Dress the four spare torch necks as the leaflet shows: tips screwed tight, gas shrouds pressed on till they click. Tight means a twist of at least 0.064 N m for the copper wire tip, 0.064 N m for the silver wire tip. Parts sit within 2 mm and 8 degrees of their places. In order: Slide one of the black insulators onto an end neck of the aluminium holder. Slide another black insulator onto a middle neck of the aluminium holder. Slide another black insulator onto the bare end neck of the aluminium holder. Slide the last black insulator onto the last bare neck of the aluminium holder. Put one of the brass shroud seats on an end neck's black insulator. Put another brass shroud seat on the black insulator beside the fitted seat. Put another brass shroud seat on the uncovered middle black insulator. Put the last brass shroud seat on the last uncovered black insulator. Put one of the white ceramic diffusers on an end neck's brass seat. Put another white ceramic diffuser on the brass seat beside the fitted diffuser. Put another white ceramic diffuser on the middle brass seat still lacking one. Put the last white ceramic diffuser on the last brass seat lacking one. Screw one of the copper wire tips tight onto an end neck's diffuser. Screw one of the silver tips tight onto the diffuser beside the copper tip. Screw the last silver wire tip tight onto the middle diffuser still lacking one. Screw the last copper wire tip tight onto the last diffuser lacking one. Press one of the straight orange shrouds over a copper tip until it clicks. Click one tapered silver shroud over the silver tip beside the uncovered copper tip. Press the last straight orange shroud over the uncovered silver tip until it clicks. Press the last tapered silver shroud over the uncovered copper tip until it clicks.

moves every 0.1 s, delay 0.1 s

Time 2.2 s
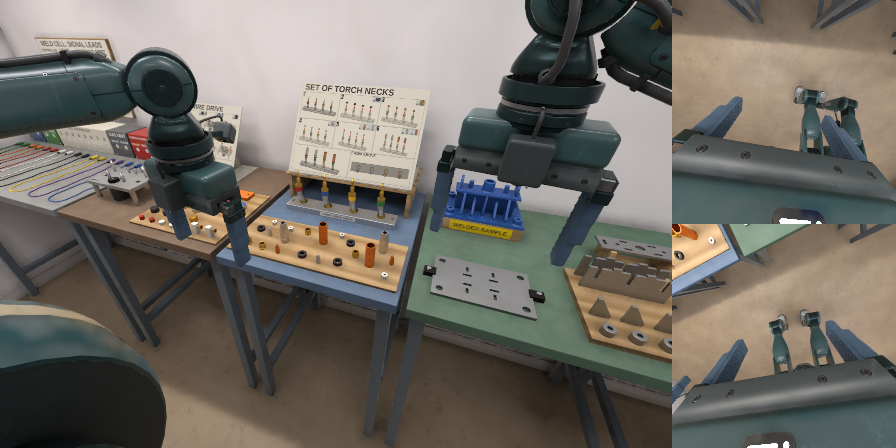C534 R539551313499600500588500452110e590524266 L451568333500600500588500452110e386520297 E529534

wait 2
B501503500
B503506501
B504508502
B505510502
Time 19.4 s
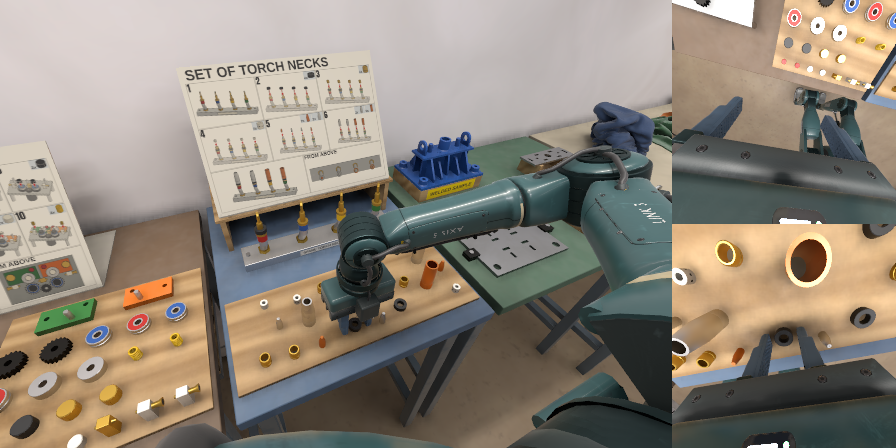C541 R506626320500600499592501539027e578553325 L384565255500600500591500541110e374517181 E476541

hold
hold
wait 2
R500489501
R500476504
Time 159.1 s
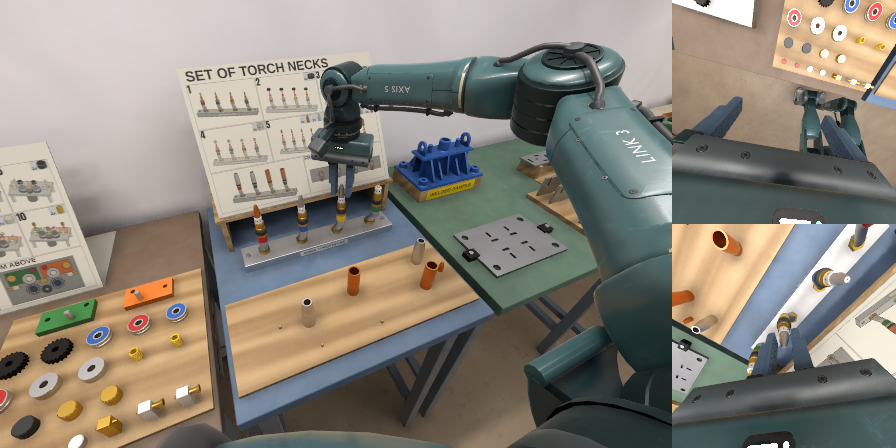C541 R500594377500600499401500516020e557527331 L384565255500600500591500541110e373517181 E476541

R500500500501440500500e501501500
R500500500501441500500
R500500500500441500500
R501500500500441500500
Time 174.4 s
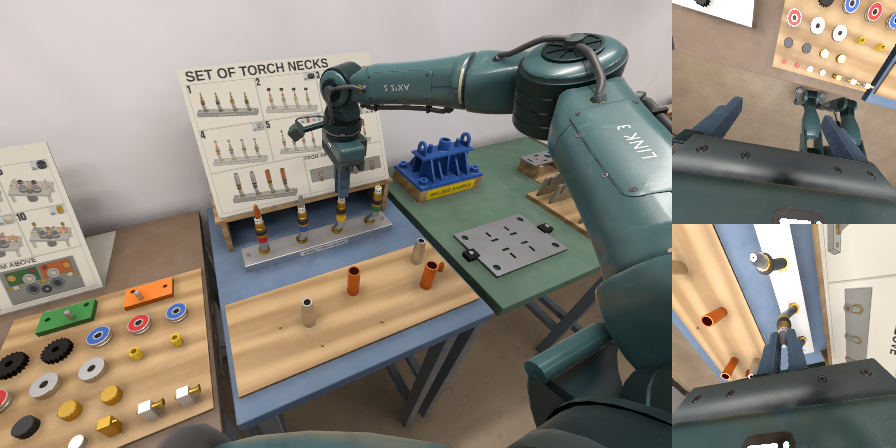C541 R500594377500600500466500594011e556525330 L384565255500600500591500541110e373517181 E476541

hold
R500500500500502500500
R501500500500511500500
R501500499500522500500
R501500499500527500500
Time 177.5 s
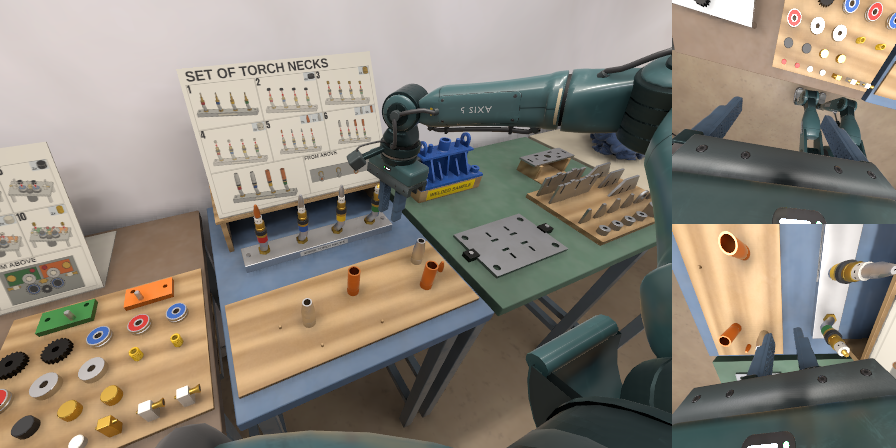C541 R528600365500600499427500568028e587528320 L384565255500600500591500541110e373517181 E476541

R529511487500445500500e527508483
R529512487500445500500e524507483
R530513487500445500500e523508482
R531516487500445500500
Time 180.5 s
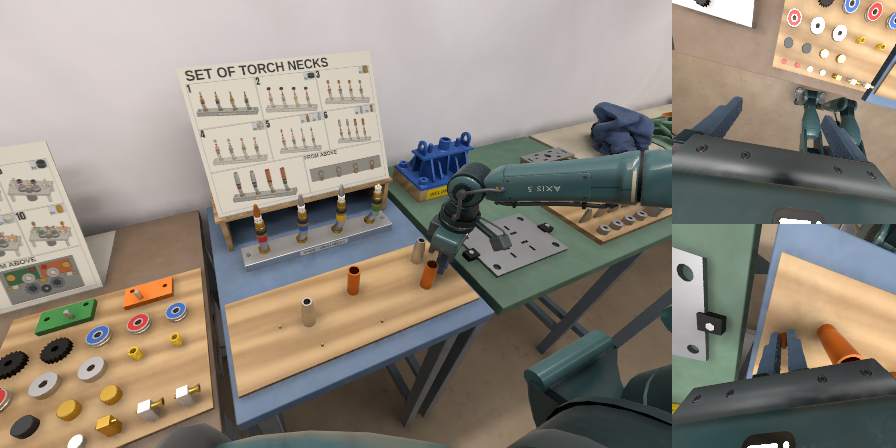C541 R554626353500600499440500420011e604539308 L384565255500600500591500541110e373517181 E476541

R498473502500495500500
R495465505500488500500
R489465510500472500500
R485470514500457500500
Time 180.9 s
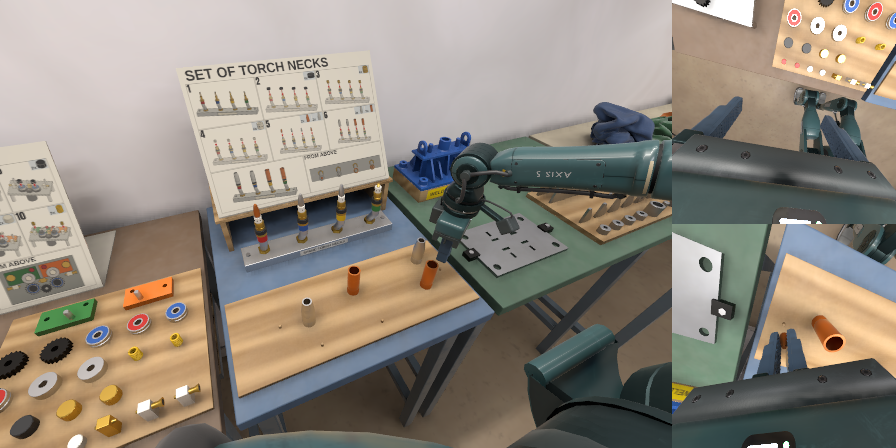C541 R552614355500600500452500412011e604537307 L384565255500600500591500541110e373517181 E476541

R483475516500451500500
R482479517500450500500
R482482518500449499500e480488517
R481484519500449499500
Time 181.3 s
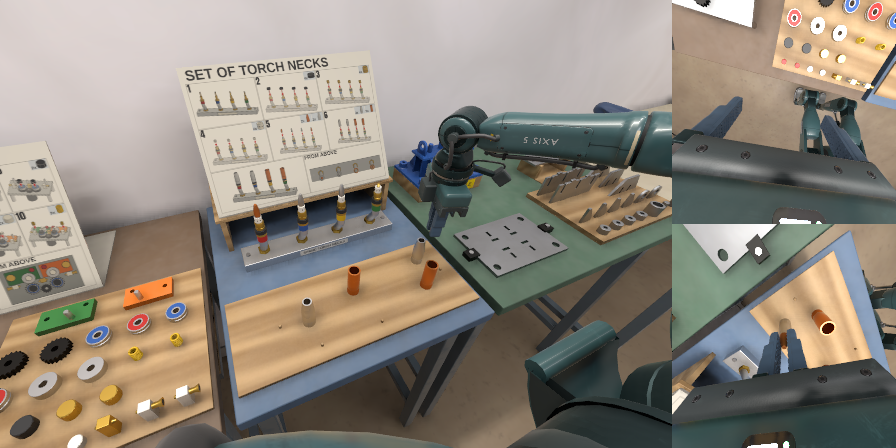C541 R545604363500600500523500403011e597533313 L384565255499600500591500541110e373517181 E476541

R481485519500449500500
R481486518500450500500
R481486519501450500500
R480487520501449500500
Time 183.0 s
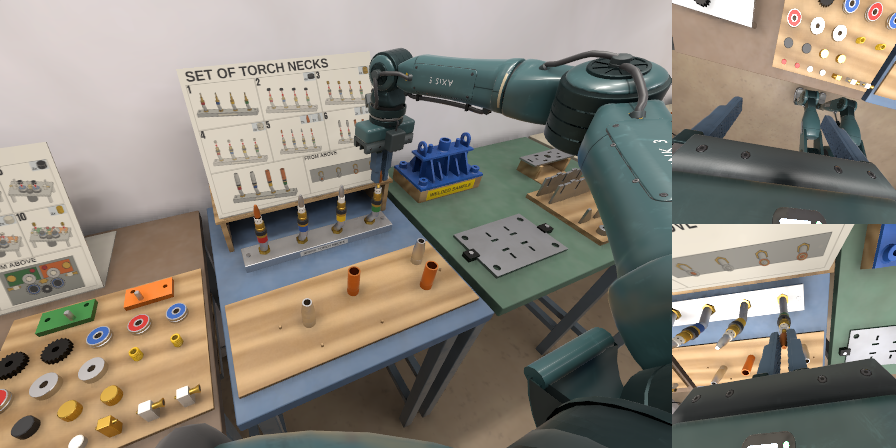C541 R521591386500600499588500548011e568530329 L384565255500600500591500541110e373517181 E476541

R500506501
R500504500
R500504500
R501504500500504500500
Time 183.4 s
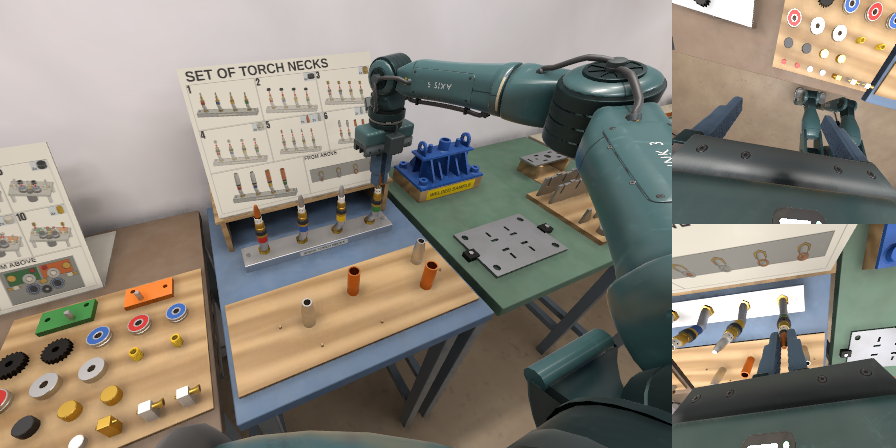C541 R521593387500600499588500548011e568531329 L384565255500600500591500541110e373517181 E476541

R501503500500523500500
R501500501500543500500
R501500501500553500500
R501500500500555500500e500495499
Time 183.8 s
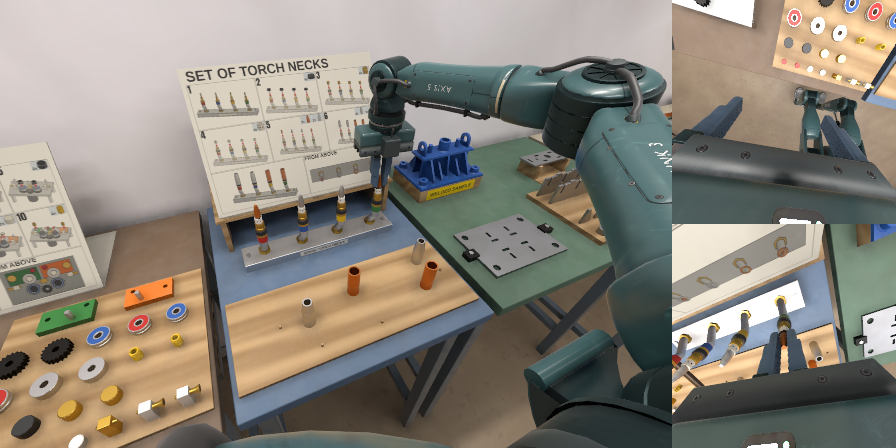C541 R521594386500600499599500517011e568531329 L384565255500600500591500541110e373517181 E476541

R501500500500555500500
R501500500500555500500
R501500500500555500500
R501500500500555500500
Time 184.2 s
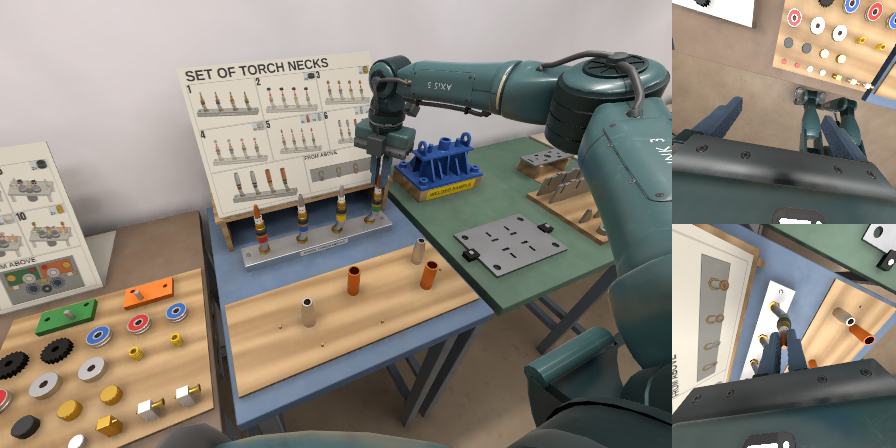C541 R521593386500600499572499431011e567529329 L384565255500600500591500541110e373517181 E476541

R501500500500555500500
R501500500500555500500e499493499
R501500500500556500500
R501500500500556500500
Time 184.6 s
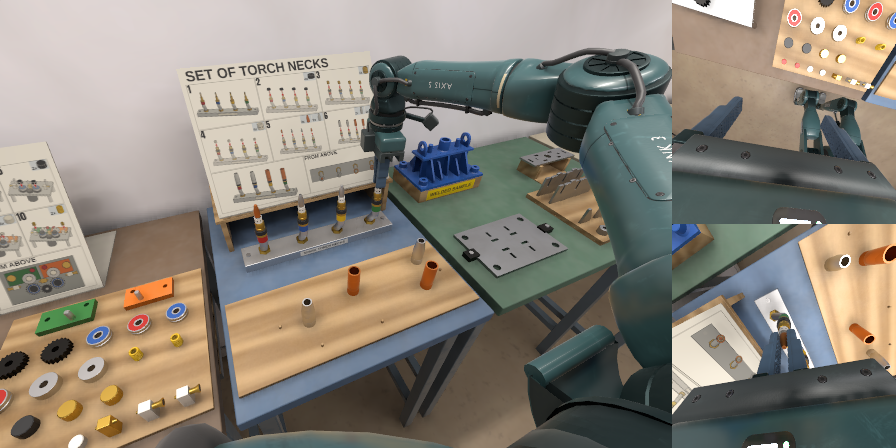C541 R521594386500600499497499400011e567527329 L384565255500600500591500541110e373517181 E476541

R501500500500555500500
R500500500500555500500
R500500500500555500500
R500500500500555500500
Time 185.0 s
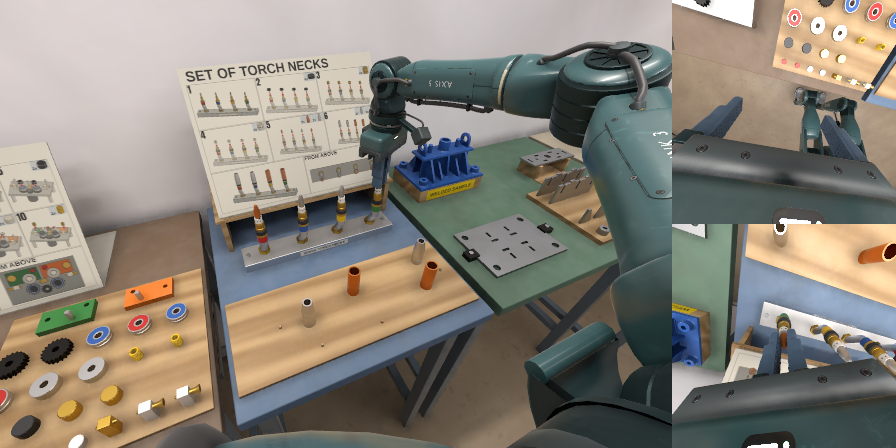C541 R521594386500600499424499435011e567526328 L384565255500600500591500541110e373517181 E476541

R500500500500555500500e497492499
R500500500500555500500
R500500500500555500500
R500500501500555500500
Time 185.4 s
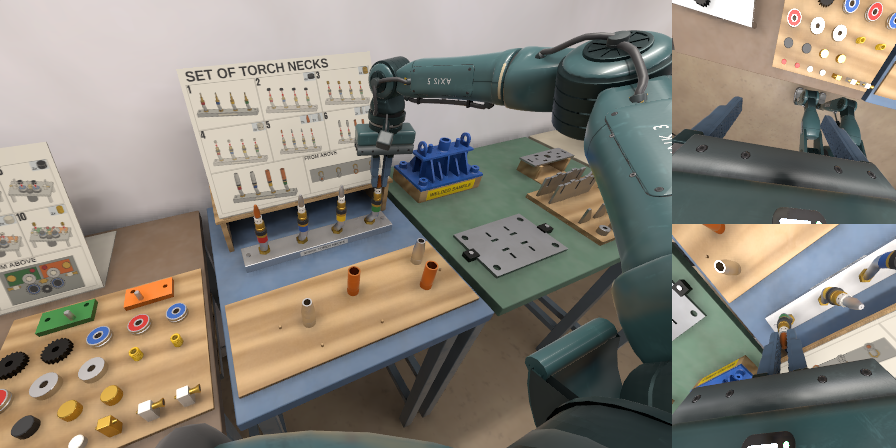C541 R521594386500600499401500512011e566524328 L384565255500600500591500541110e373517181 E476541

R500500501500555500500
R500500501501555500500e501501500
R500500501501555500500
R500500501500555501500
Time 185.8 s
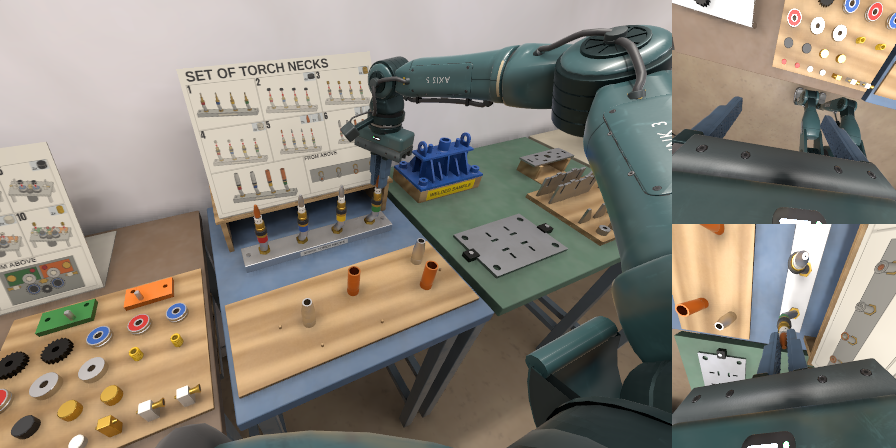C541 R520594386501600500442501582011e566524328 L384565255500600500591500541110e373517181 E476541

R500500502500555501500
R500500502500555500500
R501499502501555500500
R501499502501552500500
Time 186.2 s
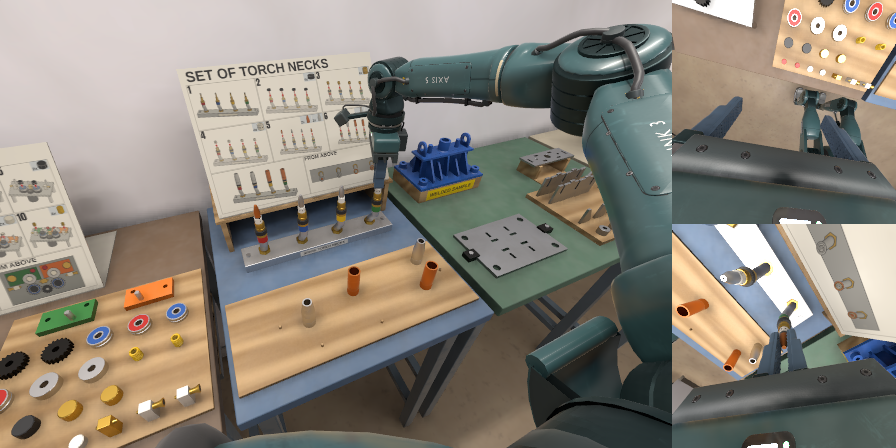C541 R520594386500600499521501598011e565522328 L384565255500600500591500541110e373517181 E476541

R501499502500532500500
R501499502501511500500
R500499502501502500500
hold
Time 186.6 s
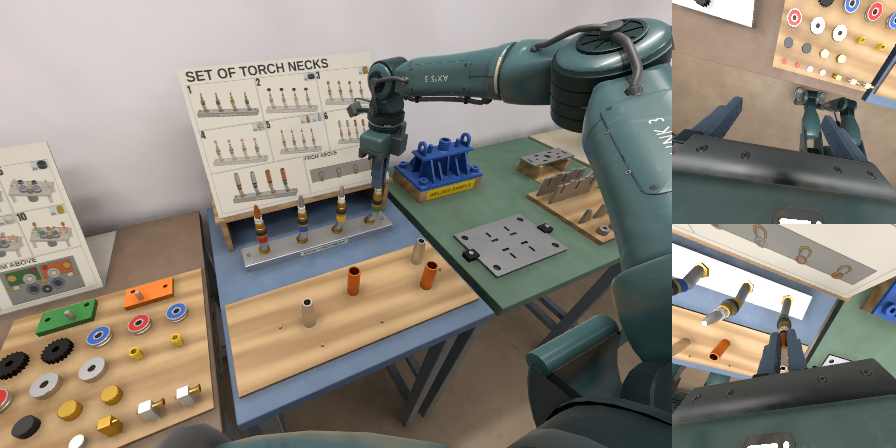C541 R520594386500600499557500582011e564522328 L384565255500600500591500541110e373517181 E476541

R501499501501495500514
R501500501501474500510
R500500499500453500500
R500501498500443500500
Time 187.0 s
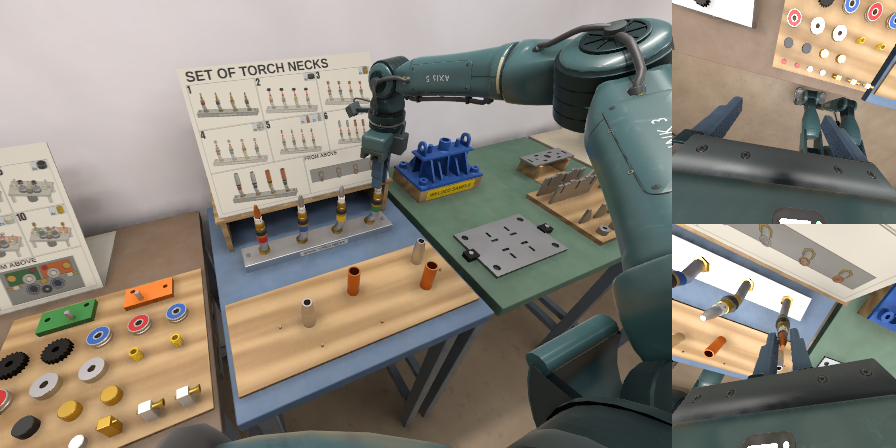C541 R521594386500600500535500594021e565523328 L384565255500600500591500541110e373517181 E476541

R500500499500441500500
R500500500500441499500e500502500
R500501500500441499500
R499500500500440500500
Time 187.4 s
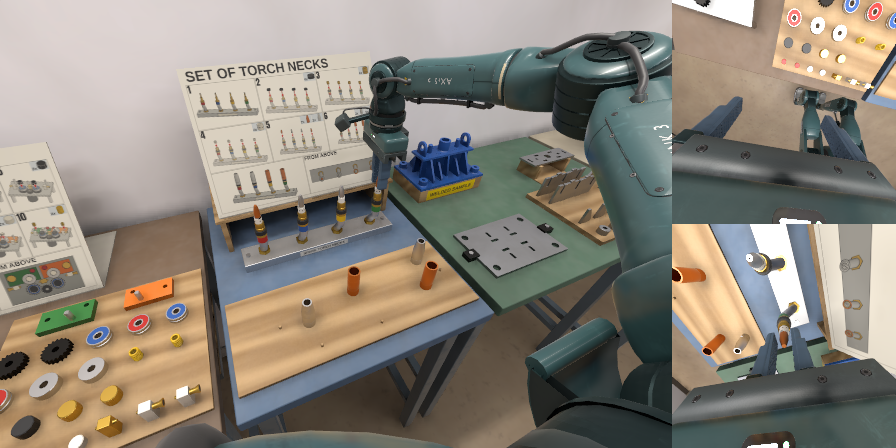C541 R521594386500600500449501586021e566524328 L384565255500600500591500541110e373517181 E476541

R500500499500441500500
R500500499500441500500
R500500500500441500500
R500500500500441500500e500502501
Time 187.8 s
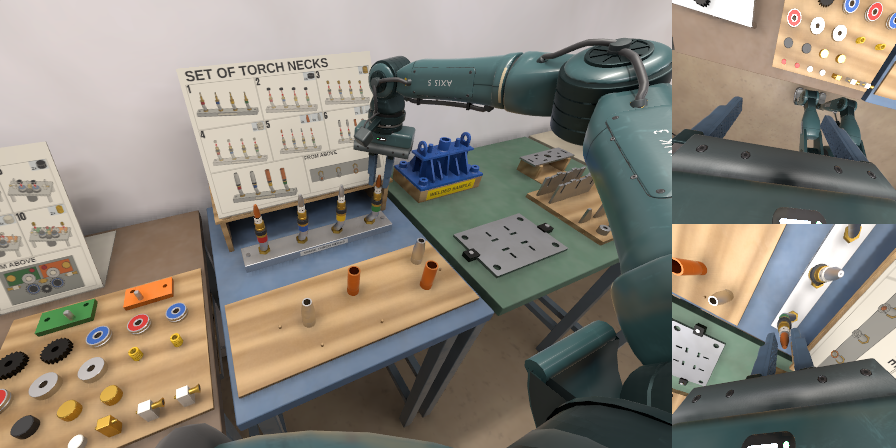C541 R521594386500600499401500514021e567527329 L384565255500600500591500541110e373517181 E476541

R500500500500441500500
R500500500500441500500
R501501500500441500500
R500501500500441500500
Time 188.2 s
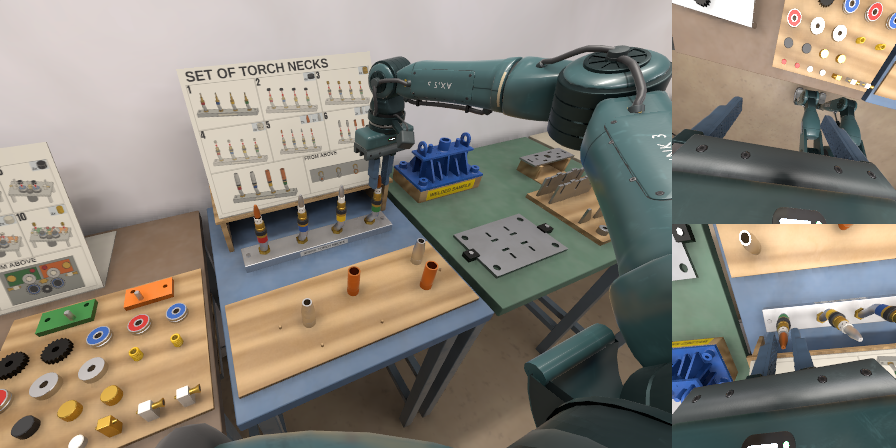C541 R521594386500600499427499432021e567529329 L384565255500600500591500541110e373517181 E476541

R500500500500440500500e500501500
R500500500500441500500
R500500500500441500500
R500500500500441500500
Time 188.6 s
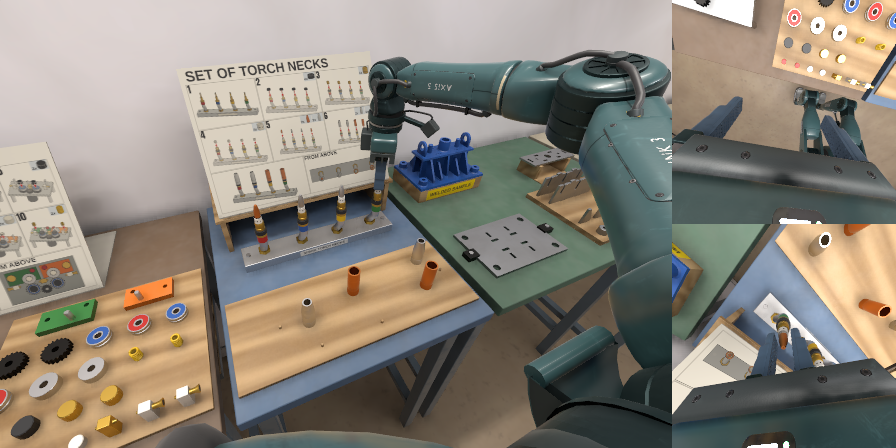C541 R521594386500600499507499400021e568530329 L384565255500600500591500541110e373517181 E476541

R500500500500441500500
R500500500500441500500e501500499
R500500500500444500480
R500500500500465500500
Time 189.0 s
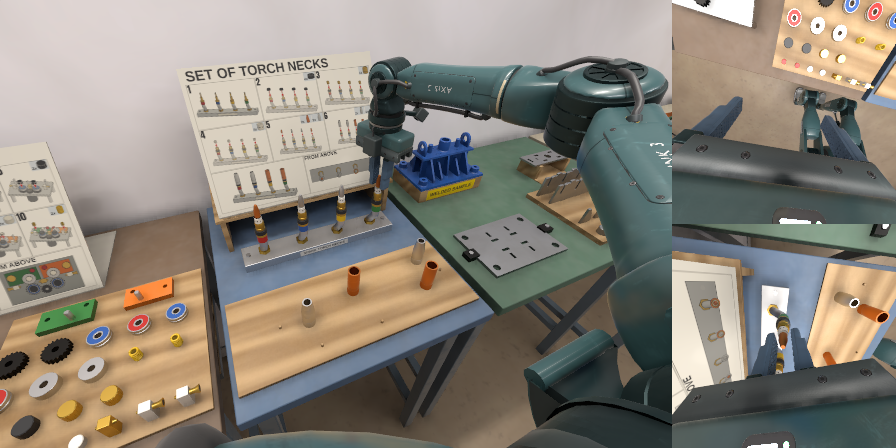C541 R521594386500600499582499443021e568530329 L384565255500600500591500541110e373517181 E476541

R500500500500488500500
hold
R501500499500504500500
R501500499500525500500
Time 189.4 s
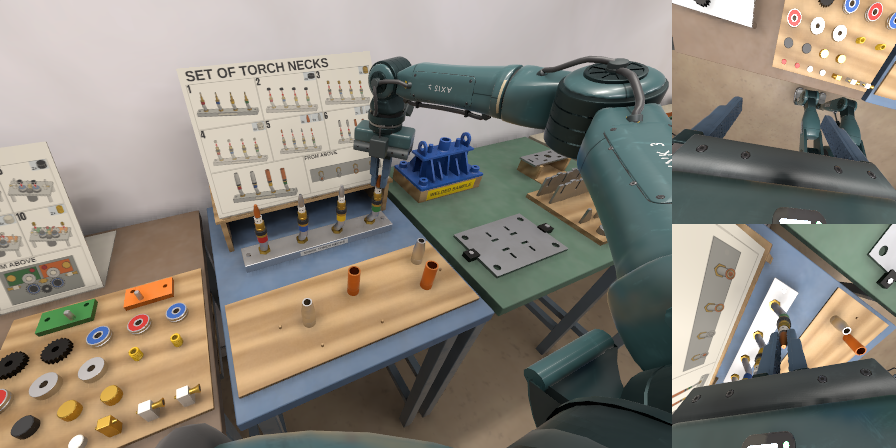C541 R521594386500600500592500460011e568531329 L384565255500600500591500541110e373517181 E476541

R501500499499548500500
R501500499499558500500
R501500499500560500500
R501500499500560500500e500494499
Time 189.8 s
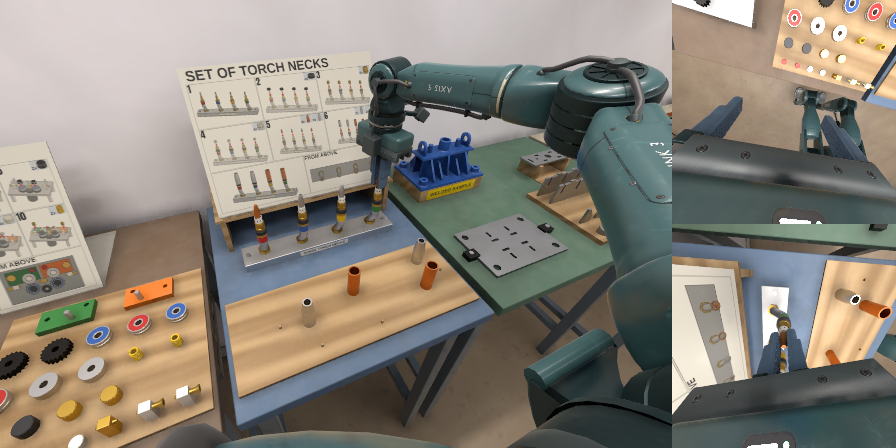C541 R521594386500600499546499411011e568530329 L384565255500600500591500541110e374517181 E476541

R501500499500560500500
R501500499500560500500
R501500499499560500500
R501500499499561500500
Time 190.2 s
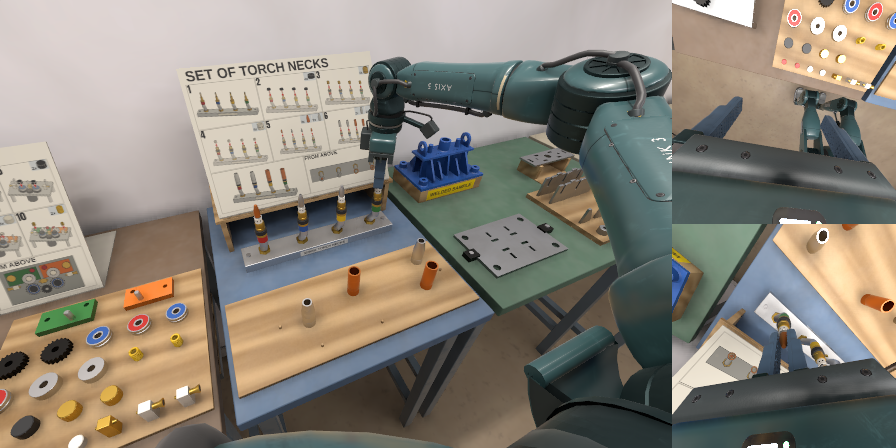C541 R521594386500600500460500408011e567529329 L384565255500600500591500541110e374517181 E476541

R501500499500561500500e499493499
R501500499500560500500
R500500499500560500500
R500500499500560500500
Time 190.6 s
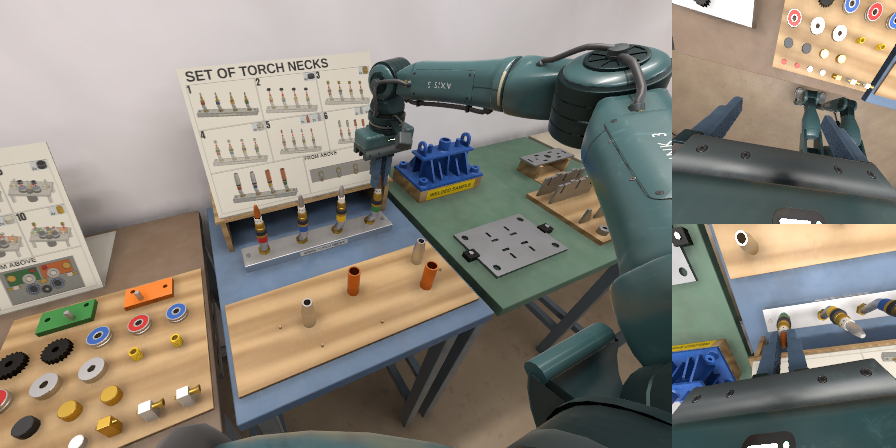C541 R521594386500600500407500464011e567527328 L384565255500600500591500541110e373517181 E476541

R500500499500560500500
R500500499500560501500
R500500499500560501500
R500499499500560500500e497493499
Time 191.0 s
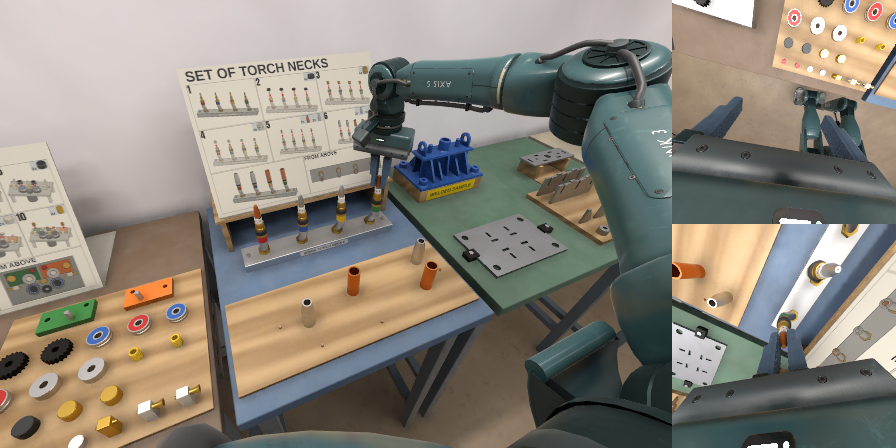C541 R521594386500600500419500559011e567526328 L384565255500600500591500541110e373517181 E476541

R500499499499560500500
R500499500500560501500
R500499500500560501500
R500499500500559500500
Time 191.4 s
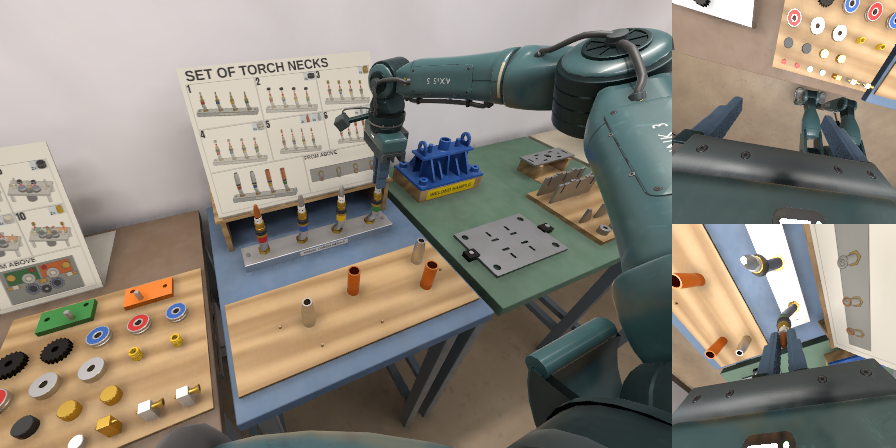C541 R521594386500600500485500599011e566523328 L384565255500600500591500541110e373517181 E476541

R500499500500555500500
R500499500500534501500
R500499500500512500500
hold
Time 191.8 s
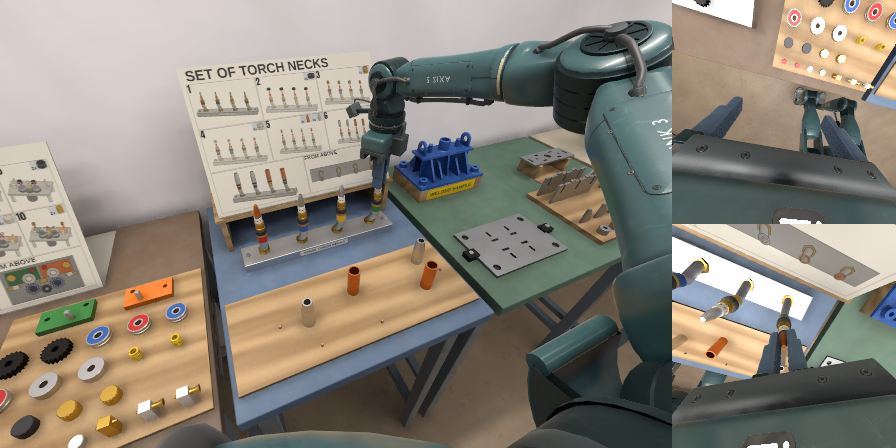C541 R521594386500600499557501582011e565522328 L384565255500600500591500541110e373517181 E476541

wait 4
R500498500
hold
hold
R500498500500476500514e499498500
R500498500500451500509
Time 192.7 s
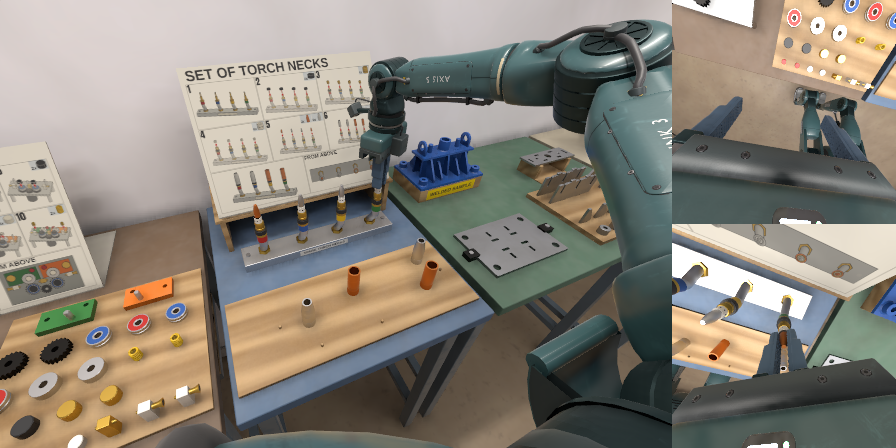C541 R521594386500600499553501585011e565522328 L384565255500600500591500541110e373517181 E476541

R500498500500442500500
R501501500500441500500
R500501500500440500500
R500501499500441500500
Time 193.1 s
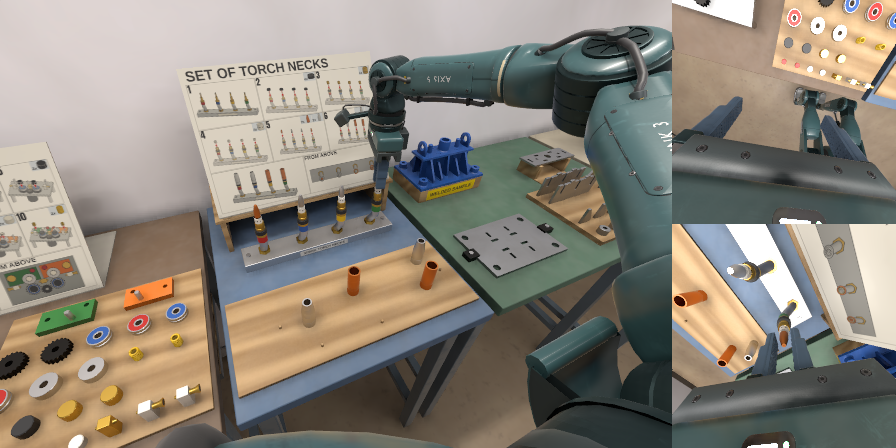C541 R521594386500600499469501595020e566524328 L384565255500600500591500541110e373517181 E476541

R500501499500441500500
R500500500501441500500e501502501
R499500500501441500500
R500500500500440499500
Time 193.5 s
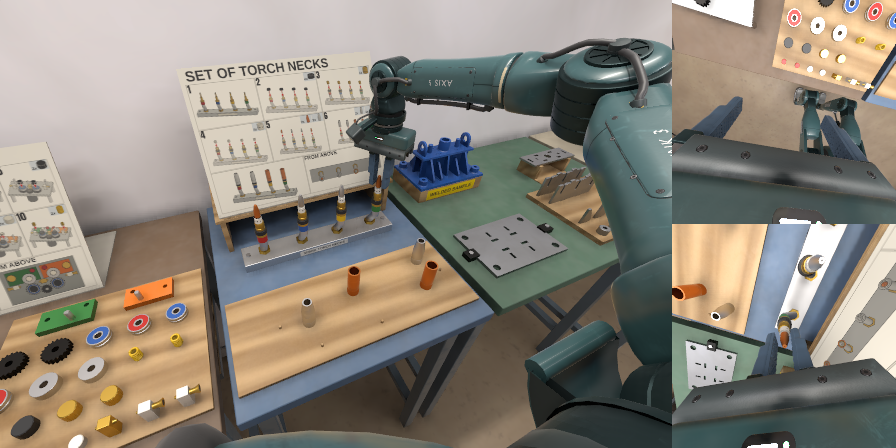C541 R521594386500600500407500536020e567526328 L384565255500600500591500541110e373517181 E476541

R500501500500440499500
R500500500500441500500
R500500499500441500500e502500499
R500500499500441500500
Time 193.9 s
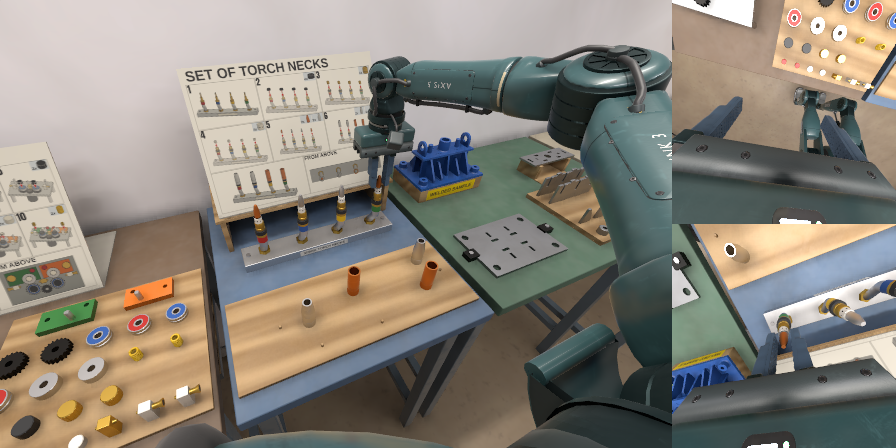C541 R521594386500600499414500450020e567528329 L384565255500600500591500541110e373517181 E476541

R500500500500441500500
R501501500500441500500
R500500500500441500500
R500499500500441500500
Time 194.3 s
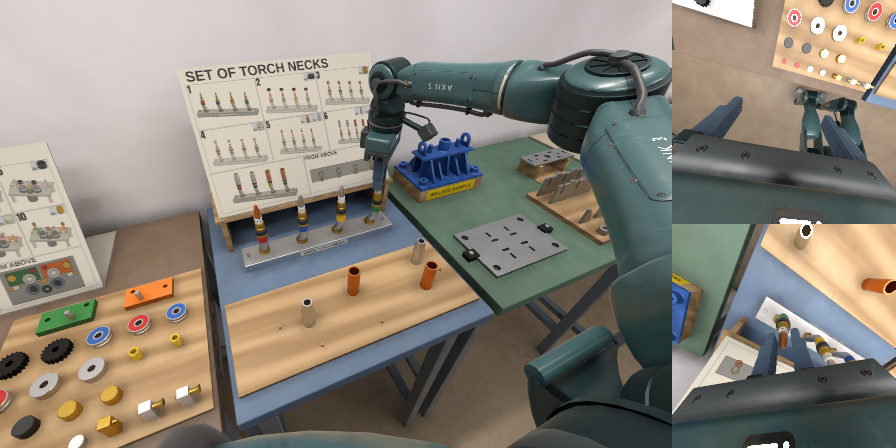C541 R521594386500600500474500403020e568529329 L384565255500600500591500541110e373517181 E476541

R500500500500441500500
R500501500500441500500e500501500
R500500500500441500500
R499499500500445500480
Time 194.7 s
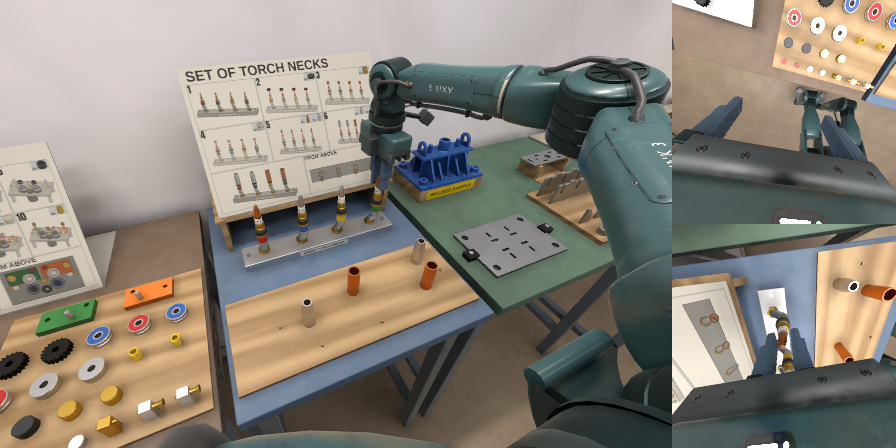C541 R521594386500600499568499426020e568530329 L384565255500600500591500541110e373517181 E476541

R500500500500465500500
hold
hold
R501501500500504500500
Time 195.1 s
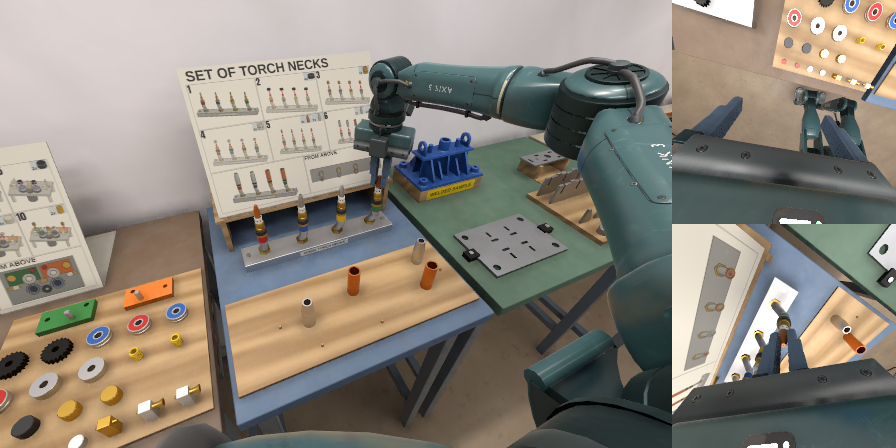C541 R521594386500600499592500461011e568531329 L384565255500600500591500541110e373517181 E476541

R501501500500525500500
R501501500500547499500
R501501500500558500500e499495500
R501501500500560500500
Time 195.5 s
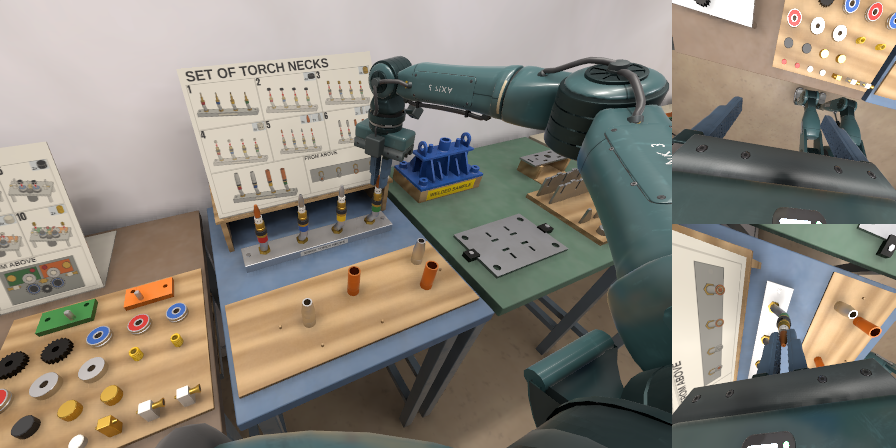C541 R521594386500600500564500423011e568530329 L384565255500600500591500541110e374517181 E476541

R501501500499560500500
R501501499499560500500
R501501499500560500500
R501500499500560500500e500495499
